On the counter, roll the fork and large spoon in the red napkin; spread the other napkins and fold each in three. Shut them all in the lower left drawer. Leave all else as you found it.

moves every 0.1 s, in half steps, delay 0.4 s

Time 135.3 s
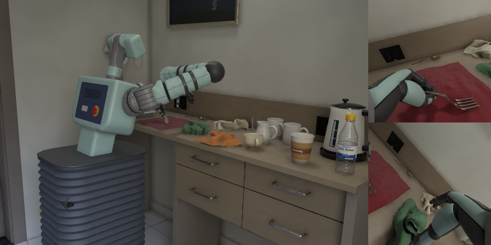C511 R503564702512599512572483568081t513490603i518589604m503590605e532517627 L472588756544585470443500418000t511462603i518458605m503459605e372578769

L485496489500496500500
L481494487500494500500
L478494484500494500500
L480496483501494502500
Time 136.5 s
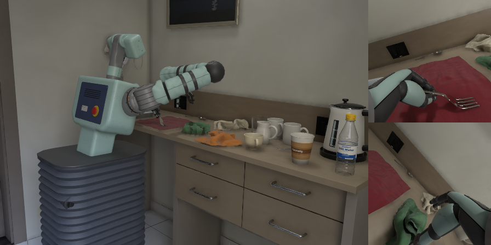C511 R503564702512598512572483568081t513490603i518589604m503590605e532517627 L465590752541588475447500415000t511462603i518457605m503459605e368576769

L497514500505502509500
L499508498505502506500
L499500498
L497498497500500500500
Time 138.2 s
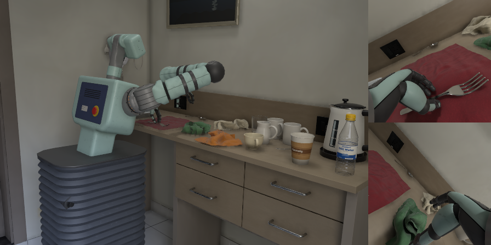C511 R503564702512598512572483568081t513490603i518589604m503590605e532517627 L463597752528594481443500418023t512478605i518443606m503443605e371576769

hold
L500486500501500502500
L498478501503500503500
L496476501503500503500
L496476501503500503500
L497484500
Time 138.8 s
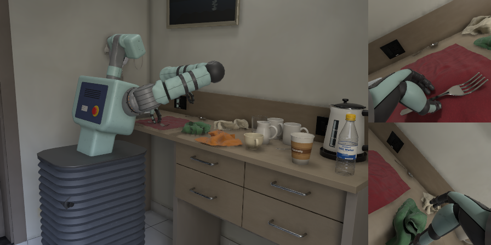C511 R503564702512598512572483568081t513490603i518589604m503590605e532517627 L463597752528594481443500418025t512479605i518442605m503441606e371576769

L499494498501500502500
hold
hold
hold
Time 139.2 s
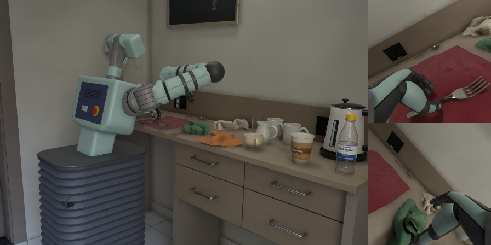C511 R503564702512598512572483568081t513490603i518589604m503590605e532517627 L463592753526595482443500418025t512479605i518442605m503441606e372571771

hold
L505488503501502502500t500499500i500501501m500502500
L515478511504502505500
L528466520506504510500i500501500
L542458530509506513500
L552464539511506509500
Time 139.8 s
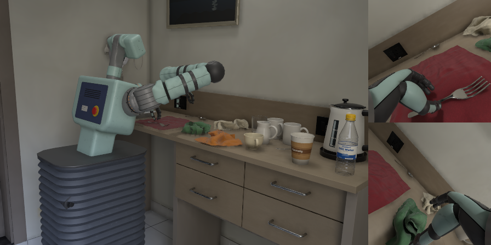C511 R503564702512598512572483568081t513490603i518589604m503590605e532517627 L463592753525595483443500418025t512479605i518442605m503441606e373571772

L561474545512504505500e561502497
L565484547513504502500
L569492549513506502500
L569496549513506502500
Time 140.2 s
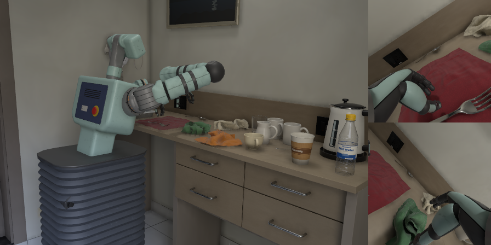C511 R503564702512598512572483568081t513490603i518589604m503590605e532517627 L470585759517598487440500420023t513479605i518443605m503443605e384565773

L569496549511504501500
L567496550511504501500
L567496550511506501500
L569496549513506500500
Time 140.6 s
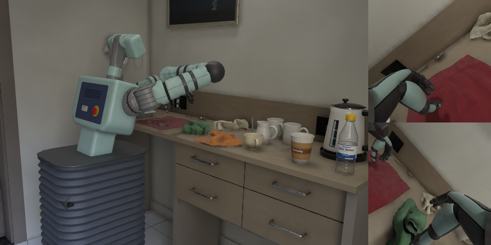C511 R503564702512598512572483568081t513490603i518589604m503590605e532517627 L483583769514599494437504423023t513479605i518443605m503443605e394566772

L569496549514506501500
L569498549514504501500
L565504547513504500500
L559516544510504496500
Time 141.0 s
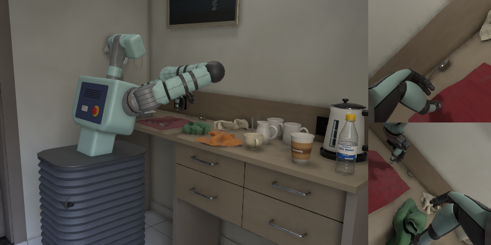C511 R503564702512598512572483568081t513490603i518589604m503590605e532517627 L501583782511599501433508426023t513479605i518443605m503443605e411564768

L551524538507502496500
L536522527506500495500
L522514516
L508506506
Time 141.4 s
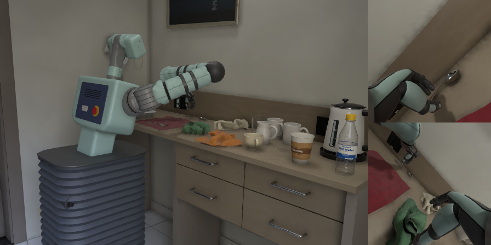C511 R503564702512598512572483568081t513490603i518589604m503590605e532517627 L516584793509599509430513430023t513479605i518443605m503443605e424560761

L500500500
hold
hold
L496500498499500498500
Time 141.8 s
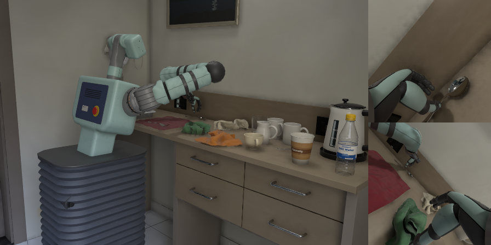C511 R503564702512598512572483568081t513490603i518589604m503590605e532517627 L524588799511599512430516430023t513479605i518443605m503443605e431559757

L496502498496500498500
L496506501495502497500
L496508501493502498500
L494510500492502499500
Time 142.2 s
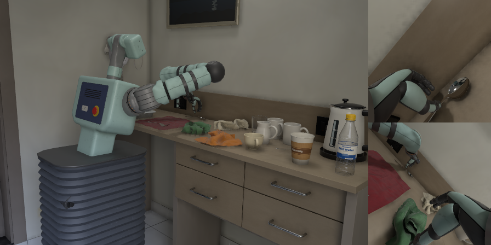C511 R503564702512598512572483568081t513490603i518589604m503590605e532517627 L524589799512599512430517430023t513479605i518443605m503443605e431559757

L494510500493504498500
L494510500493504498500
L494512500490502498500
L494510500490502498500
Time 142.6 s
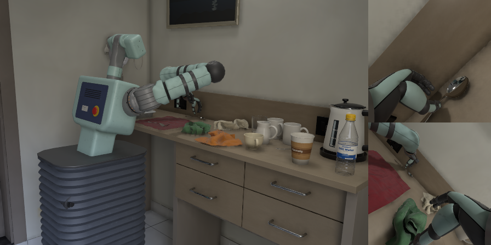C511 R503564702512598512572483568081t513490603i518589604m503590605e532517627 L524591799513599508430515430023t513479605i518443605m503443605e430559757

L494508500493502498500
L496508498496502498500
L496504498496502498500
L495500497
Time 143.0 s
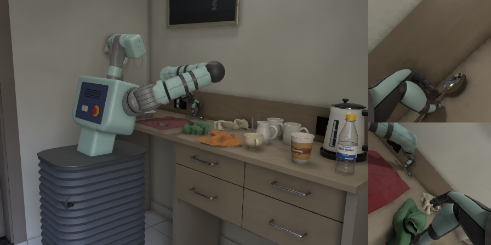C511 R503564702512598512572483568081t513490603i518589604m503590605e532517627 L523594800514599501428511431023t513479605i518443605m503443605e430560757

hold
hold
hold
hold
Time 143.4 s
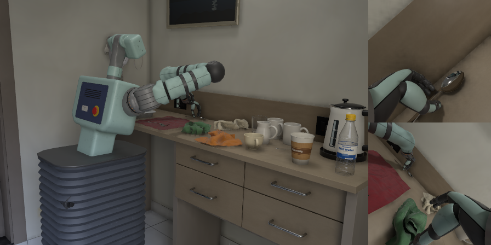C511 R503564702512598512572483568081t513490603i518589604m503590605e532517627 L523596800516599496427509432023t513479605i518443605m503443605e430561757

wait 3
Lt500494500i500505500m500506500
hold
Lt500494500i500505500m500506500
Lt500494500i500505500m500506500
Lt500494500i500505500m500506500
Lt500494500i500505500m500506500
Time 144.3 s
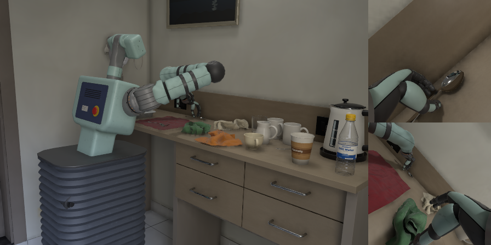C511 R503564702512598512572483568081t513490603i518589604m503590605e532517627 L523596800516599496427509432016t513475605i518446605m503447606e430561757

Lt500494500i500505500m500506500
Lt500499499i500505500m501501499
Li500505500
Lt500492498i500503499m501504498
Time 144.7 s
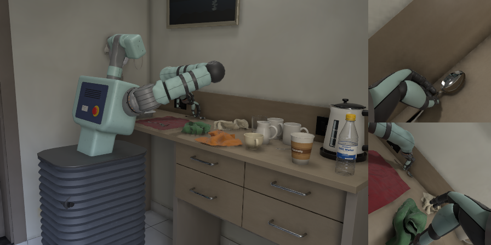C511 R503564702512598512572483568081t513490603i518589604m503590605e532517627 L523596800516599496427509432006t513470605i518450605m503452606e430561757

Lt501488497i499503498m500505499
Lm500505499
Lt501490497i499504498m500505498
Li500505498
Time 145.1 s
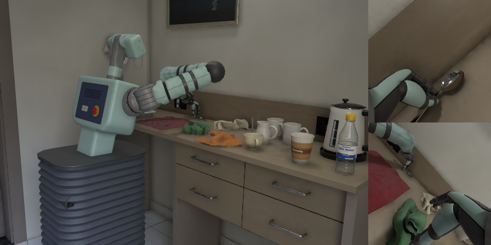C511 R503564702512598512572483568081t513490603i518589604m503590605e532517627 L523596800516599496427509432003t513470605i518454606m504454606e430561757

Lt500491497m500506497
hold
hold
L495492497
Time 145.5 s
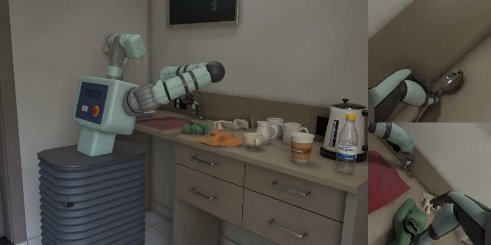C511 R503564702512598512572483568081t513490603i518589604m503590605e532517627 L523596800516599496427509432001t513467605i517453605m503454607e430561757

L493488495
L493484495
L495482497
L496480495
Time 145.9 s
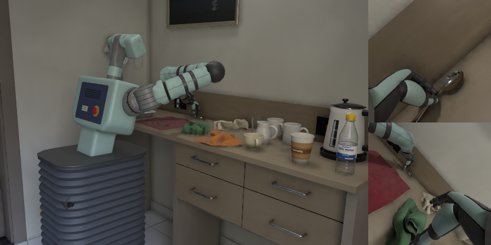C511 R503564702512598512572483568081t513490603i518589604m503590605e532517627 L523596800516599496427509432000t513467605i518454605m503455606e430561757

L495480494
L493480495
L493480495
L495482494
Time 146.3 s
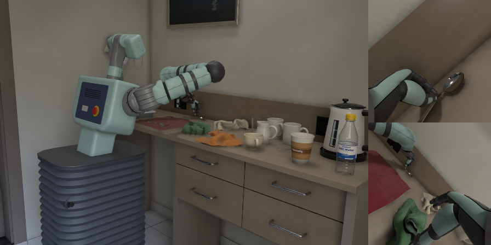C511 R503564702512599512572483568081t513490603i518589604m503590605e532517627 L522593799516599496427509432000t512463604i518455605m503458604e429560758

L496486495
Lt501498499i500501500m501500500
hold
hold
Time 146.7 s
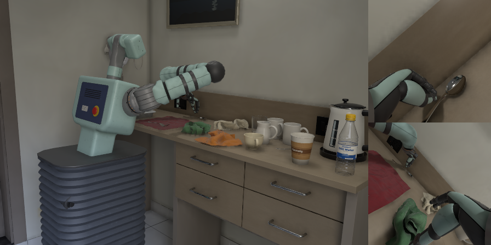C511 R503564702512598512572483568081t513490603i518589604m503590605e532517627 L522590799516599496427509432000t512463604i518455605m503458604e429560758

Lt500499500i500500499m500499500
Lt500505500i500495500m499494500
Lt500512501i500490501m499488501
Lt500514501i500489501m500487501
hold
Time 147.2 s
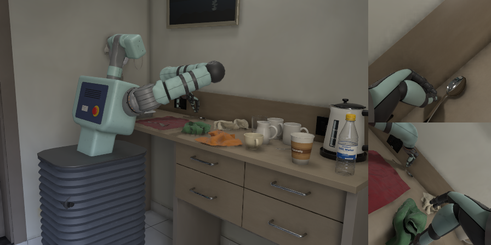C511 R503564702512598512572483568081t513490603i518589604m503590605e532517627 L522589799516599496427509432000t513464604i518455605m504457605e429559758

Lt500506500m500495500
hold
hold
hold
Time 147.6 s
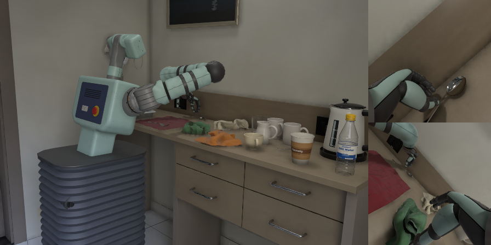C511 R503564702512598512572483568081t513490603i518589604m503590605e532517627 L522589799516599496427509432019t513476605i518444606m504445606e429559758

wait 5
L497498497
L497502497500498500500
L496506498
L497508500500496500500
L499510498500496500500
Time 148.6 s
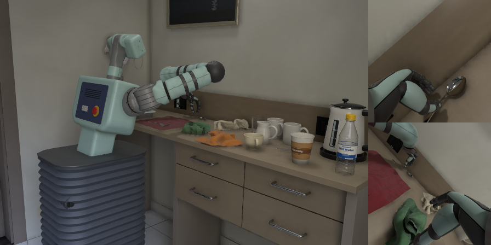C511 R503564702512598512572483568081t513490603i518589604m503590605e532517627 L522589799516599496427509432023t513478605i518443606m503443605e429559758

L499512498500496500500
L499512498500496500500
L499512498500496500500
L496512498500494500500
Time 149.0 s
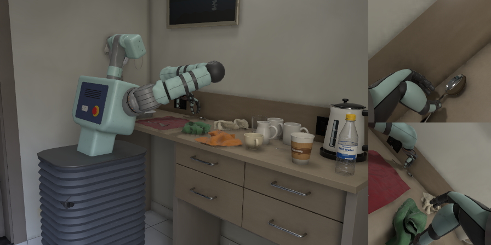C511 R503564702512598512572483568081t513490603i518589604m503590605e532517627 L522591799516599496429509430023t513478605i518443606m503443605e429560758

L496510498
L497510500500496500500
L499508498
L497502497500498500500
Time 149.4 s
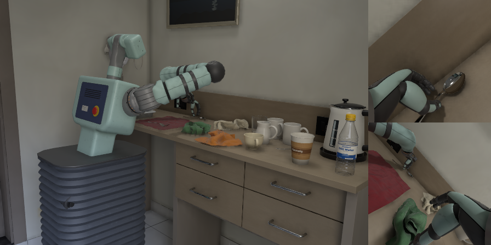C511 R503564702512598512572483568081t513490603i518589604m503590605e532517627 L522595799516599497431508428023t513478605i518443606m503443605e430561757

hold
L496498498
hold
hold
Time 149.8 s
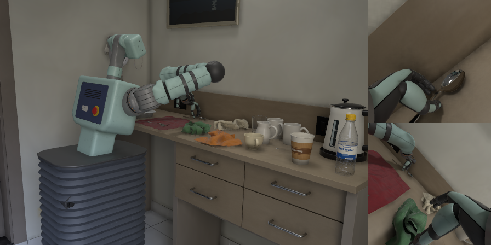C511 R503564702512598512572483568081t513490603i518589604m503590605e532517627 L522597800516599497433508426023t513478605i518443606m503443605e430562756

Lt500494500i500506500m500506500
hold
Li500506500
Lt500495500i500507500m500506500
Lt500495500i500506500m500506500
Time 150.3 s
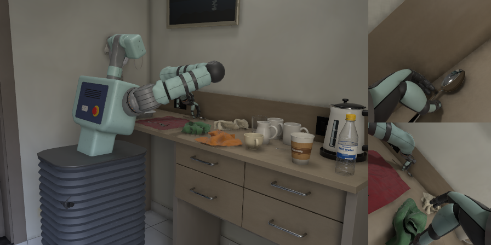C511 R503564702512598512572483568081t513490603i518589604m503590605e532517627 L522598800516599497433508426023t513478605i518443606m503443605e430562756

Lt500495500i500507500m500506500
Lt500495500i500506500m500506500
Lt500495499i500505499m500505499
Li499505498m500501499
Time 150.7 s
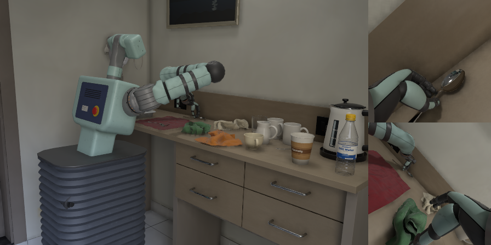C511 R503564702512598512572483568081t513490603i518589604m503590605e532517627 L522598800516599497433508426009t513472605i518451606m503450606e430562756

Lt500491496i499505497m500501498
Lt501487495i499505497m500502498
Li500504498
Lt502488496i500505498m500504499
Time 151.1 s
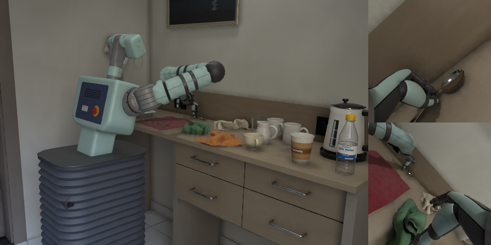C511 R503564702512598512572483568081t513490603i518589604m503590605e532517627 L522598800516599497433508426001t513469605i518456606m503455606e430562756

Lt502491497
Lt503492497
hold
hold
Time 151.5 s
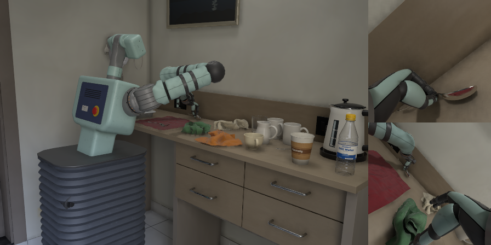C511 R503564702512598512572483568081t513490603i518589604m503590605e532517627 L522598800516599497433508426000t512465603i517461604m503457604e430562756

L496492495
L496486495
L495484497t503490497
L493482495
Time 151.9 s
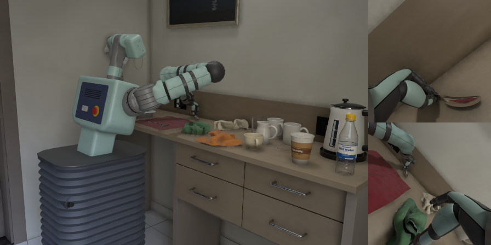C511 R503564702512598512572483568081t513490603i518589604m503590605e532517627 L522598800516599497433508426000t512464603i518461604m503458604e430562756

L493480495
L495482497
L496482495i499504498m501503499
L496484495
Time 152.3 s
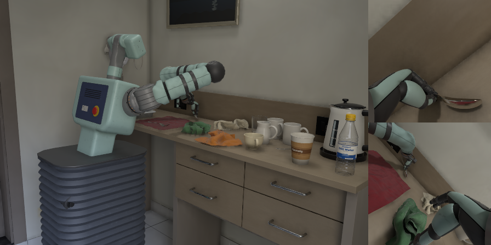C511 R503564702512598512572483568081t513490603i518589604m503590605e532517627 L522596800515599497433508426000t512464603i518461604m503458604e430562757

Lt503491497i499505498
hold
Lt503491497
hold
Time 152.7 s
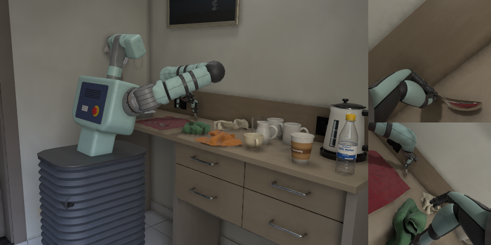C511 R503564702512598512572483568081t513490603i518589604m503590605e532517627 L522592799516599497433508426000t511464603i517461604m503458605e429561758

hold
L492490494500498497500t503495498i500502499m500502499
L488484489500494497500t503497500i501500500m500501500
L480478483499490498500e484498512
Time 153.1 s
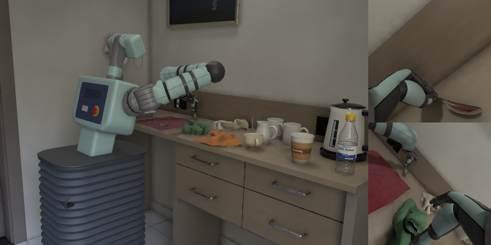C511 R503564702512598512572483568081t513490603i518589604m503590605e532517627 L522592799516599497433508426000t511463603i517462604m504458605e429561758

L472472477499488498500i500501500e478500517
L466474466499486498500t503495498i499502499m500503499e470510518
L459482462496486498500t503494498i499503499
L455488460496488498500t502493497i499505498m500503498
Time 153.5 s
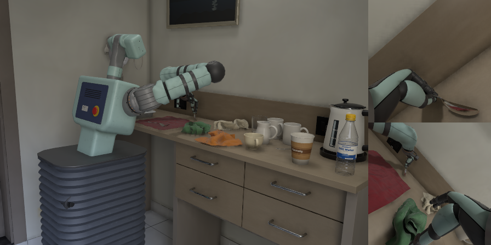C511 R503564702512599512572483568081t513490603i518589604m503590605e532517627 L520590798517599498436509424000t510465604i518462604m504458605e426561760

L452494457499488498500t503492497m500503498
L452496454499486498500t503491497i499507497
L452496454497486500500t503490496m500504498
L451496455497488500500
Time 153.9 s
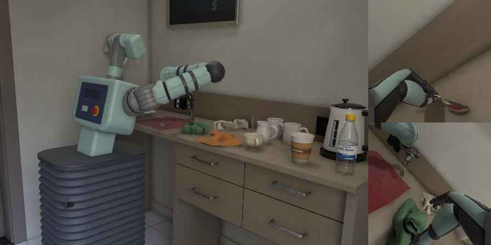C511 R503564702512599512572483568081t513490603i518589604m503590605e532517627 L514586792519598498443509418000t511464604i518460605m504458606e420564763

L452496454497488500500
L452496454497486500500t504491497
L454496456497486500500
L454494456497488500500
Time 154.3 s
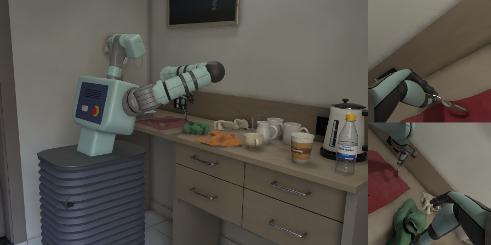C511 R503564702512599512572483568081t513490603i518589604m503590605e532517627 L504586782521598499452509413000t510464604i517461604m503458605e412569766

L452496454497488500500
L452496454499488498500
L454496456499486498500t505491497
L454496456497486500500
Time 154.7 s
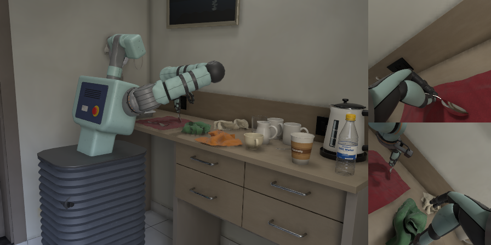C511 R503564702512599512572483568081t513490603i518589604m503590605e532517627 L493585773522598500461509408000t510463603i517461604m503458605e406572767

L454496456497488500500e486460517
L456494459497488500500e486438520
L463494463497490500500e490436516
L474496473497492500500i499507497e495452510
